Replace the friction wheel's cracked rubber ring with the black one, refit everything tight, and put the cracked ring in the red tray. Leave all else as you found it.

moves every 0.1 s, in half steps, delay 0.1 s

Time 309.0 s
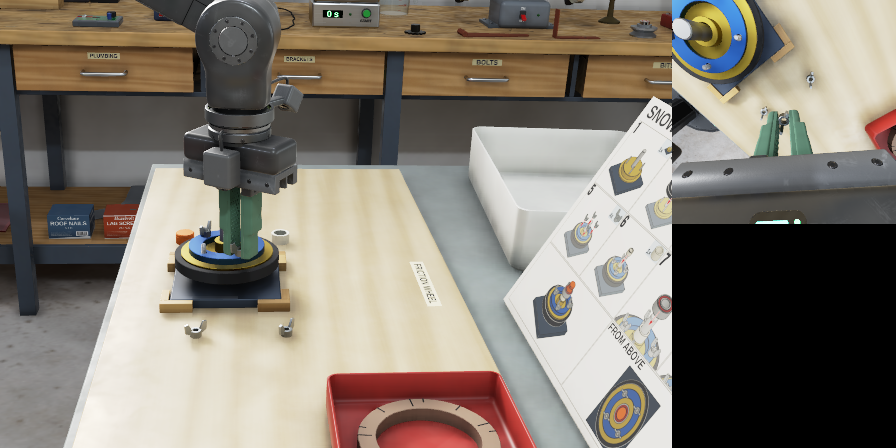C521 R480597467500600500590500457011e404486487

R498488538500408500500
R498496538500408500500
R496498540500408500500
R496498538500408500500
R498498538500410498500
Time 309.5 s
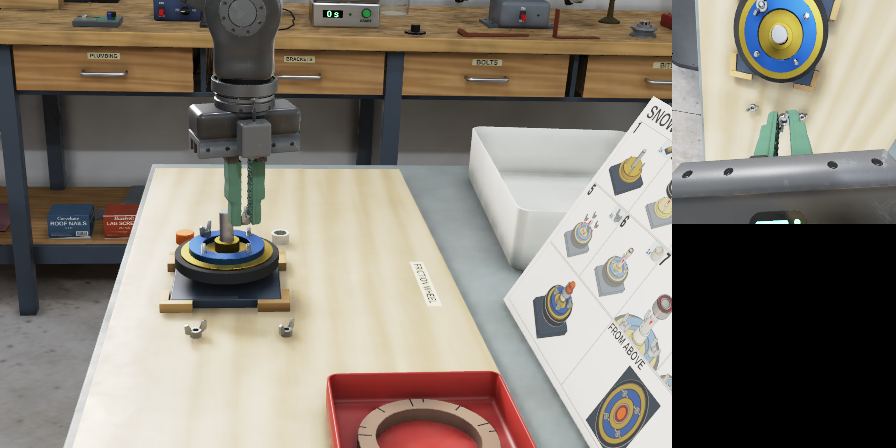C521 R479592479500600500588500547011e402485491

R498498538502410498500
R496500538502410500500
R497512536500412500500
R497528532500422498500
R498542520500452498500
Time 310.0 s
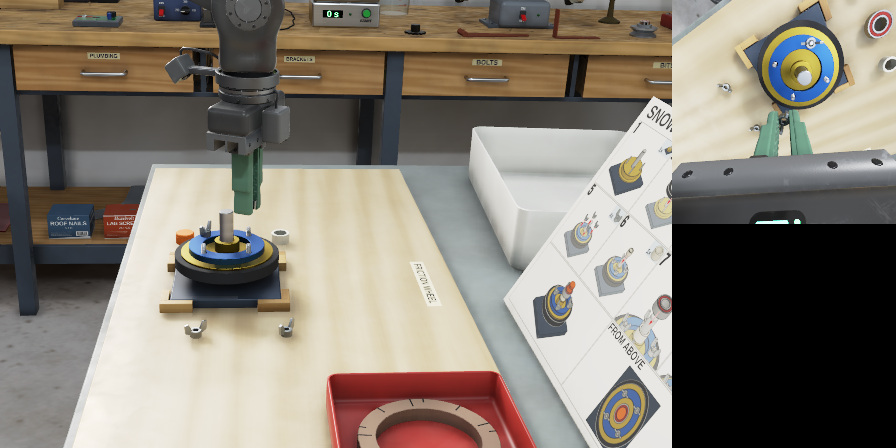C521 R479593489500600500523500597011e401485495

R499548506
R498532500500498500500
hold
hold
R498498500
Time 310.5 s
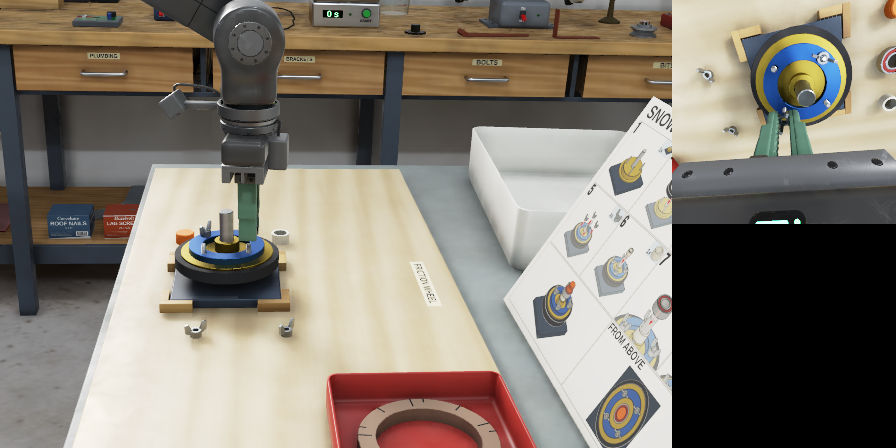C521 R479602492500600500502500600011e405487496

hold
R498504500
R498510502
R498510502
R498508500
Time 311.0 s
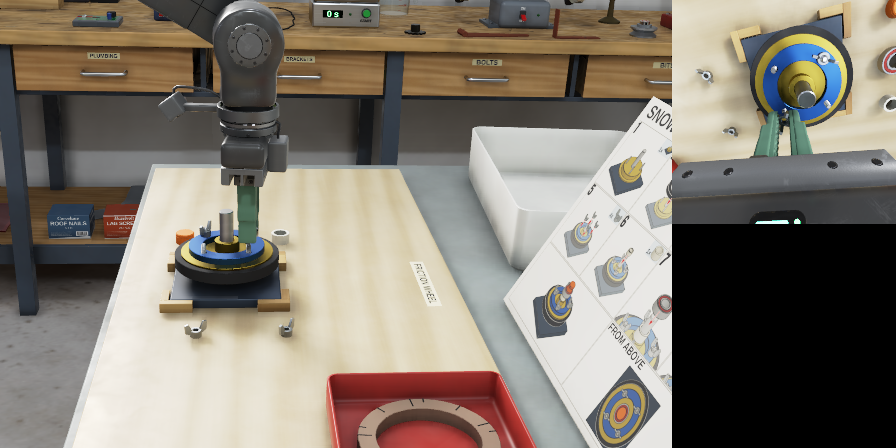C521 R479603492500600500502500600011e406487496

R498508500
R498508500
R498506500
R498506500
hold
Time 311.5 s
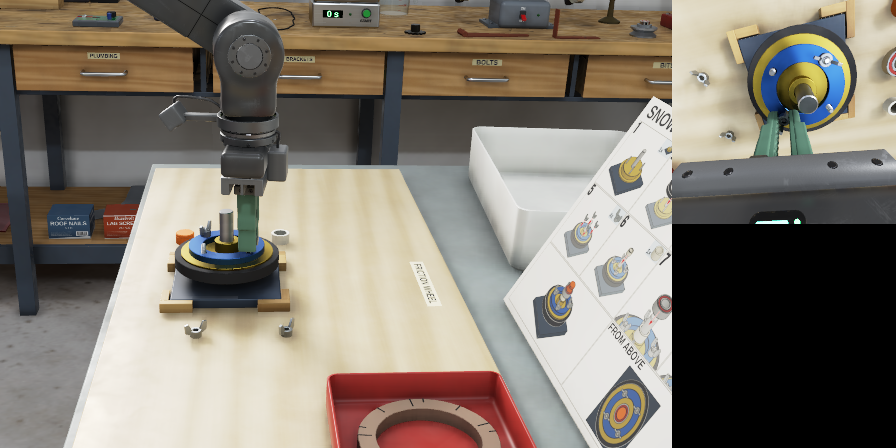C521 R479605492500600500502500600011e407488497

hold
R498500500500544500500
R498500500500588500500
R498500500500602500500
R498500500500604500500
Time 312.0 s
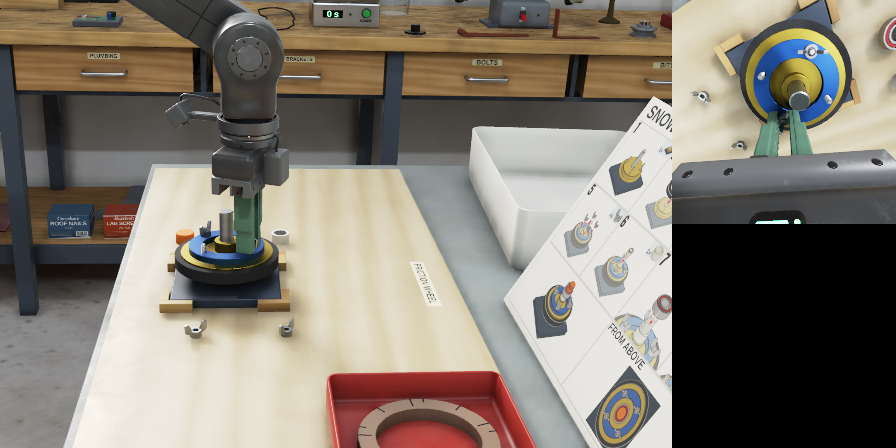C521 R479606492500600500534500594011e408488497

R498500500500604500500
R498500500500604500500
R498500500500604500500
R498500500500604500500
R498500500500606500500
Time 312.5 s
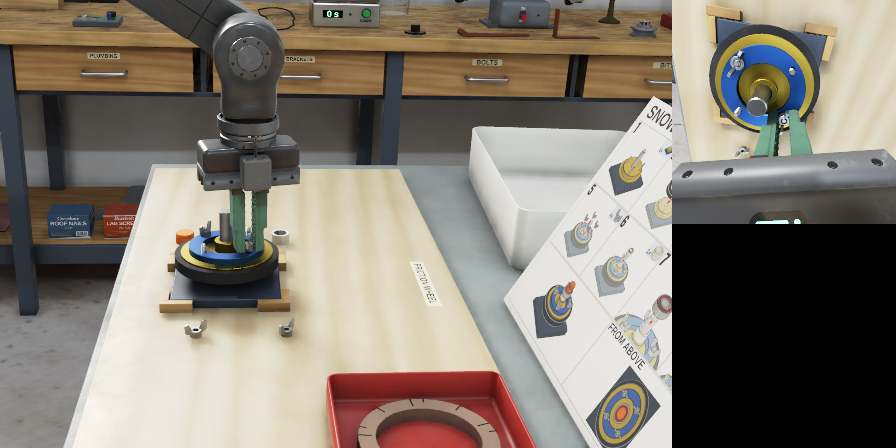C521 R479606492500600500594500534011e408488497

R498500500500606500500
R498500500500604500500
R498500500500604500500
R498502500500604500500
R498502500500604500500
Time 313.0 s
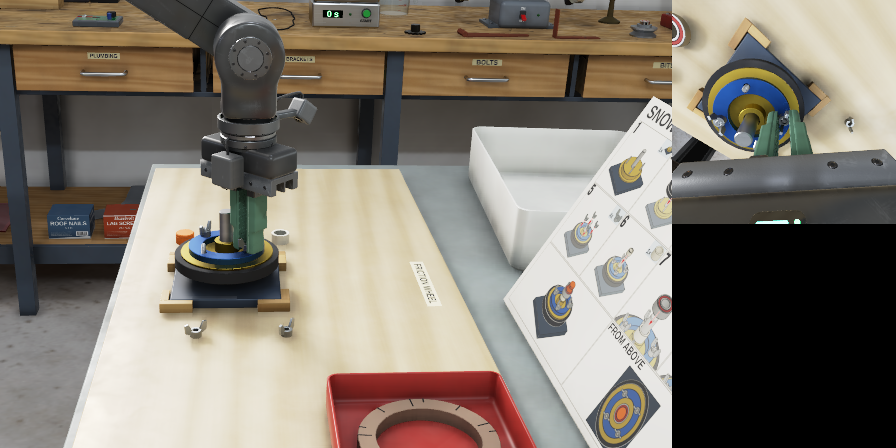C521 R479606492500600500573500432011e408488497

R498502500500604500500
R498502500500606500500
R498502500500606500500
R498502500500604500500
R498502500500604500500
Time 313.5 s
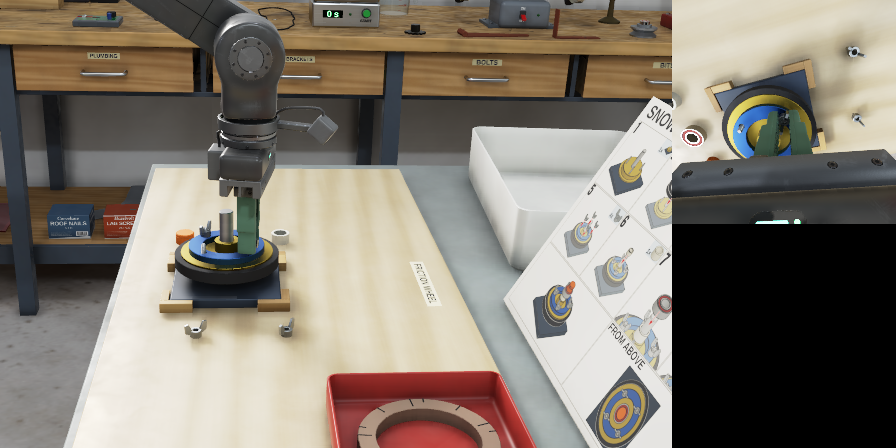C521 R479606492500600500483500401011e408488497

R498502500500604500500
R498502500500604500500
R498502500500606500500
R498502500500606500500
R498502500500604500500
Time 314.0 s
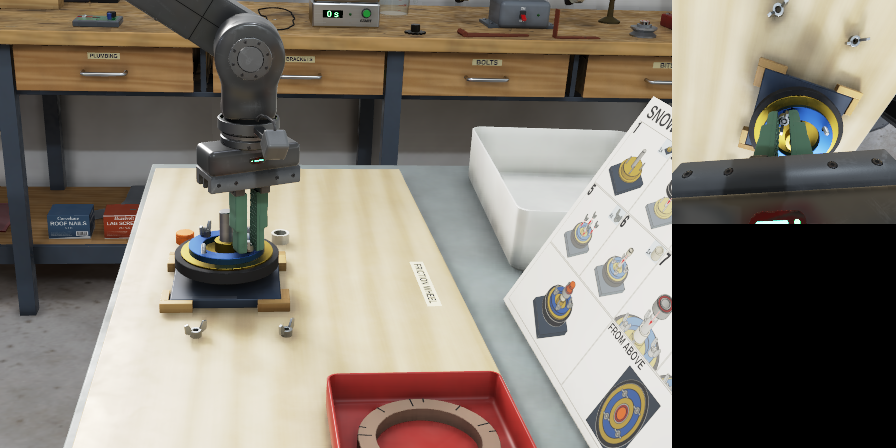C521 R479606492500600500409500460011e408488497

R498502500500604500500
R498502500500604500500
R498502500500604500500
R498502500500606500500
R498502500500606500500
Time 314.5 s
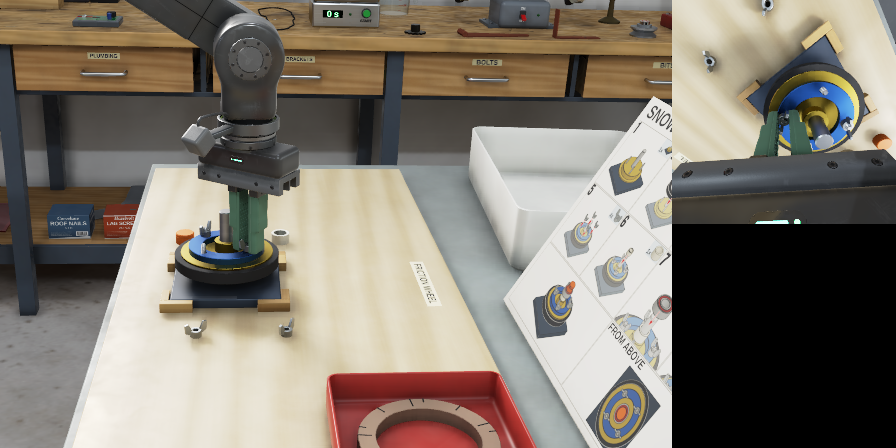C521 R479606492500600500416500554011e408488497

R498502500500598500510
R498502500500560500509
R498502500500520500500
hold
hold
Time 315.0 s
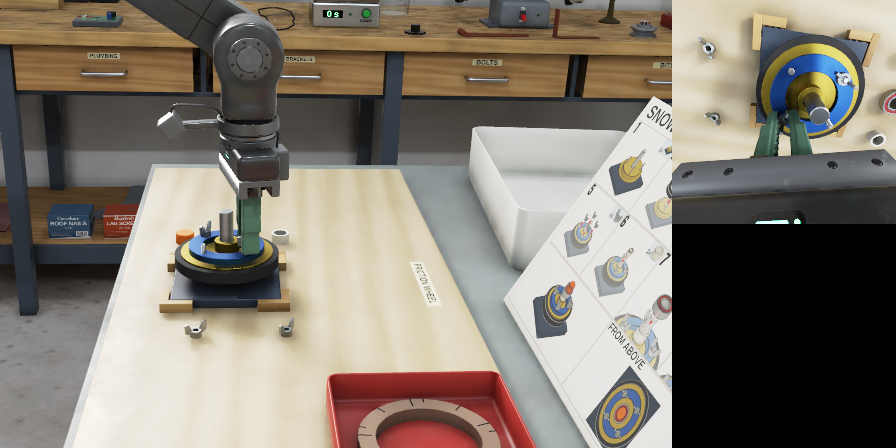C521 R479606492500600500468500595020e408488497

R498498500500500500500
R498494500500498500500
R498478500500492500500
R498462500500480500500
R498470500500446500500
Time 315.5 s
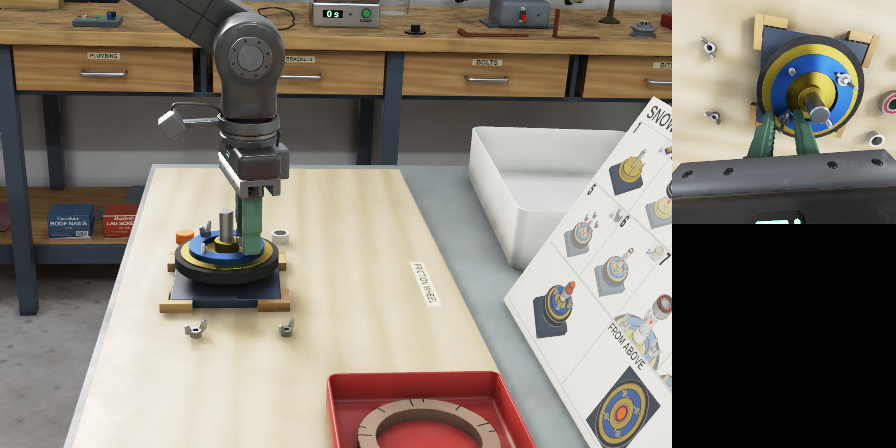C521 R479605492500600500465500594020e407488497

R498488500500414500500
R500500500500400500500
R498500500500398500500
R498498500500396500500
R498498500500396500500
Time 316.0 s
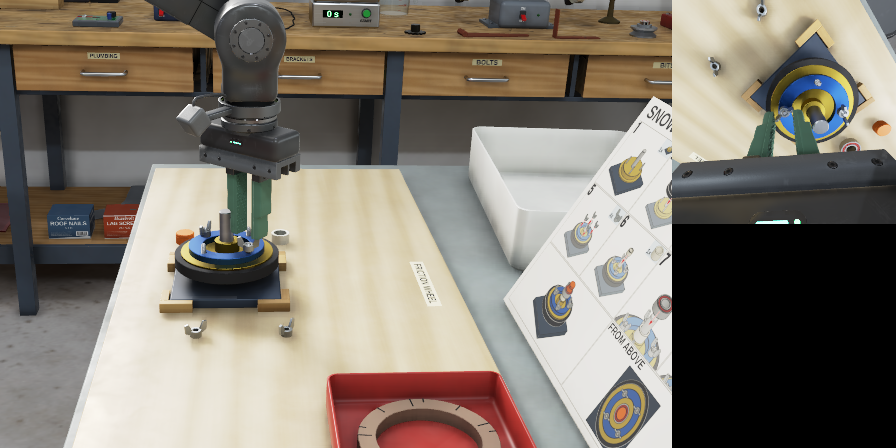C521 R479601492500600500410500545020e405487496

R498500500500396500500
R498500500500398500500
R498498500500398500500
R498498500500396500500
R498498502500396500500
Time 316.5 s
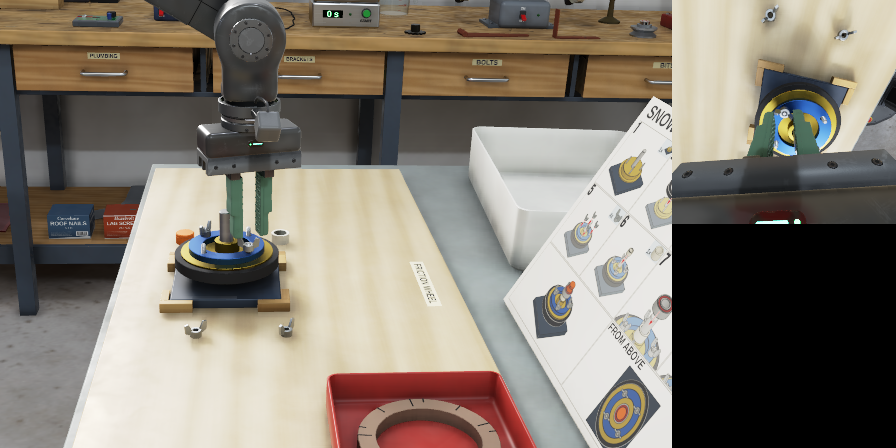C521 R479601492500600500413500451020e405487496

R498500502500398500500
R498498500500398500500
R496498499500396500500
R498498500500396500500
R498500500500396500500
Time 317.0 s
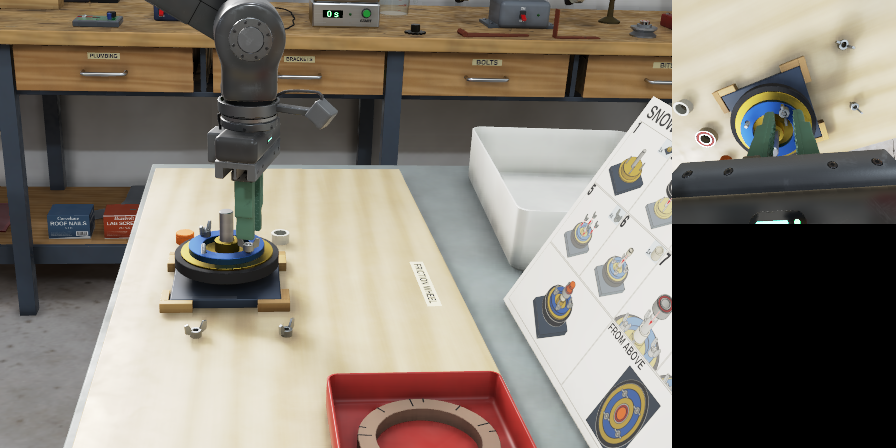C521 R479601492500600500493500400020e405487496

R498500500500398500500
R498498500500398500500
R498498500500396500500
R498498500500396500500
R498498500500398500500
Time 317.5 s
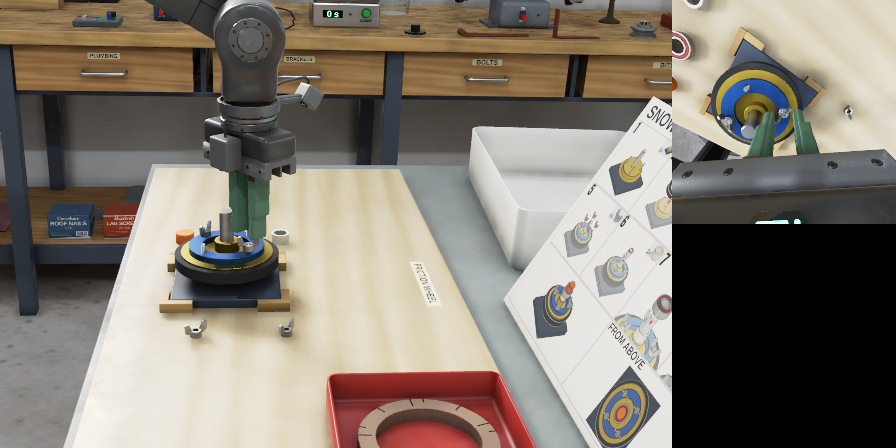C521 R479601492500600500579500438020e405487496

R498498500500398500500
R498500500500396500500
R498500500500396500500
R498498500500396498500
R496498499500398498500
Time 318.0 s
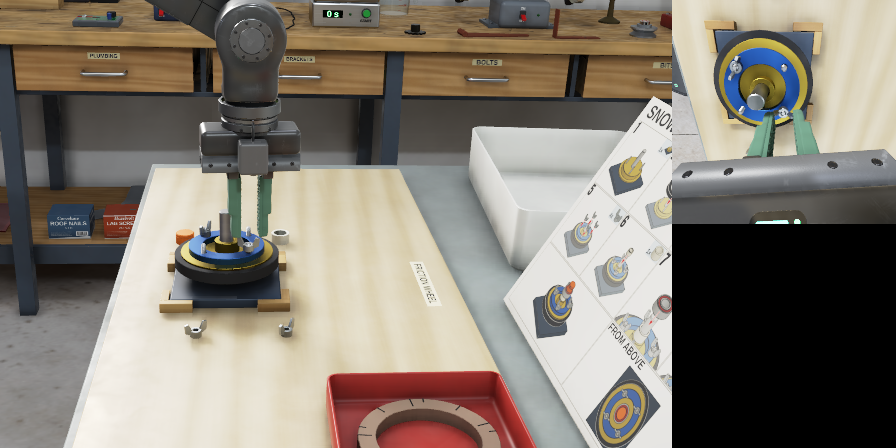C521 R479601492500600500598500521020e406487496

R496498499500398500500
R498498500500396500500
R500498500500396500500
R498498500500404500500
R498500500500440500500
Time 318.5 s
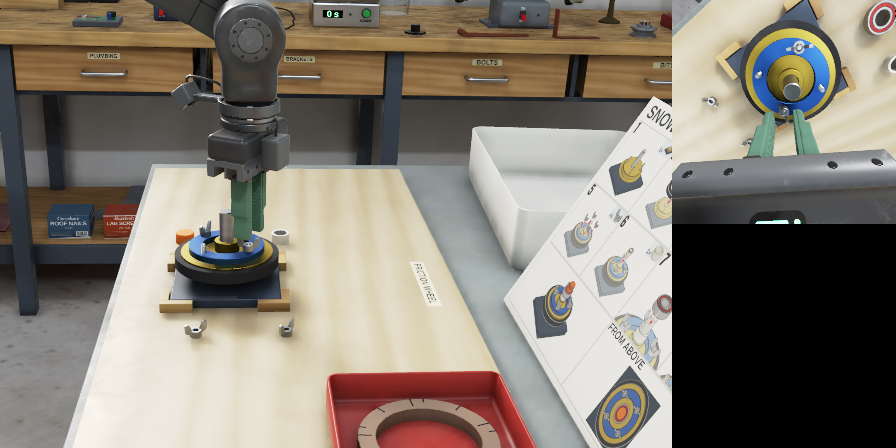C521 R479601492500600500537500593020e405487496

hold
hold
hold
R496512499
R496524501
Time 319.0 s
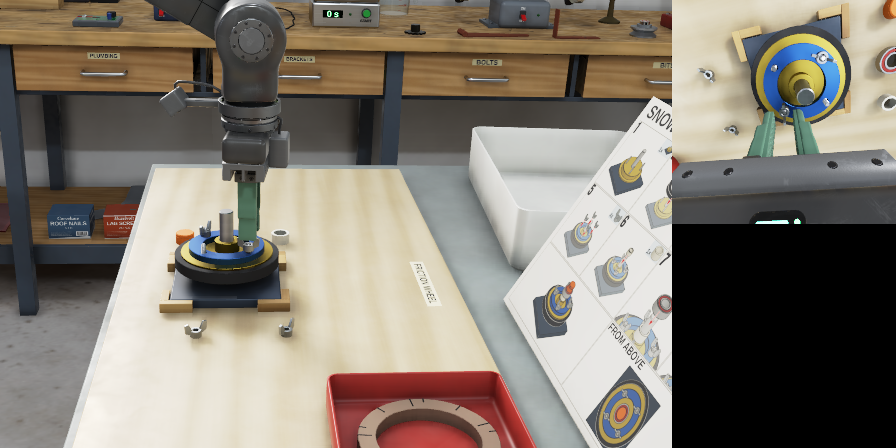C521 R479601492500600500502500600020e405487496

R498524502
R498512500
R498504500
hold
hold
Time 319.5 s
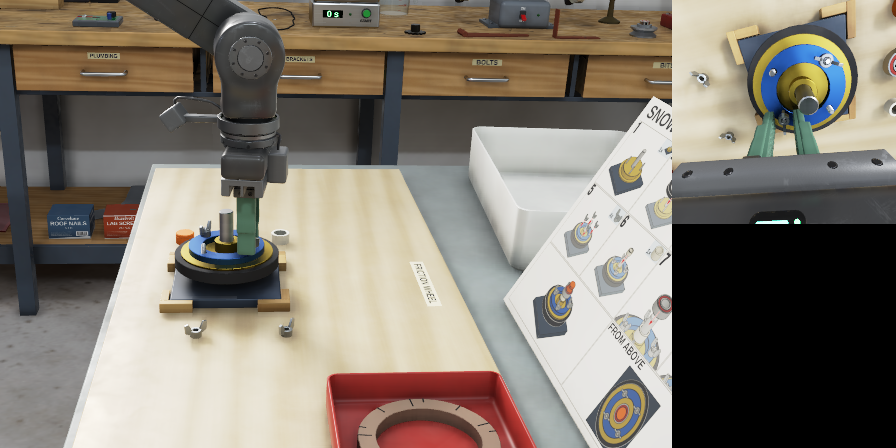C521 R479606492500600500502500600020e408488497

R498498500500500498480
hold
hold
hold
R498500500500506500500
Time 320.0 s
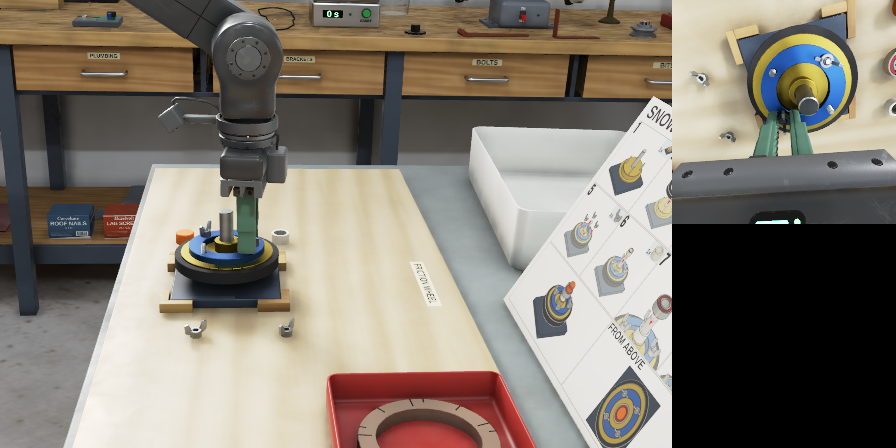C521 R479606492500600500502500600012e408488497

R498500500500544500500
R498500500500584500500
R498500500500600500500
R498500500500604500500
R498500500500604500500
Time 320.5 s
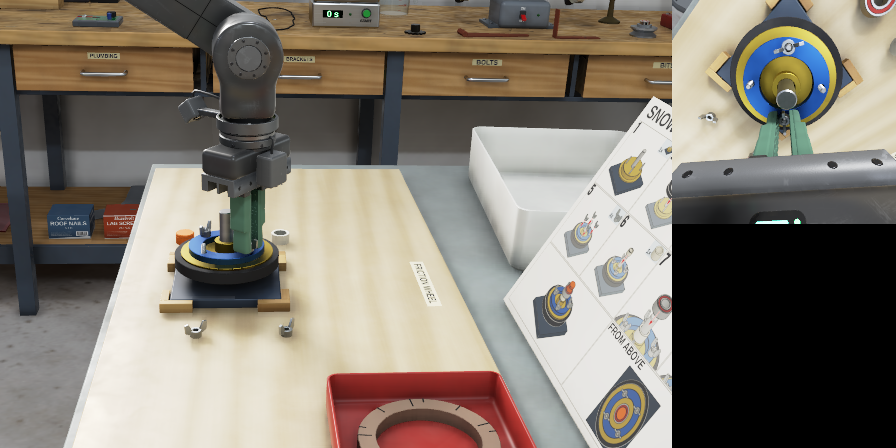C521 R479606492500600500559500580012e408488497

R498500500500604500500
R498500500500604500500
R498500500500604500500
R498500500500604500500
R498500498500606500500
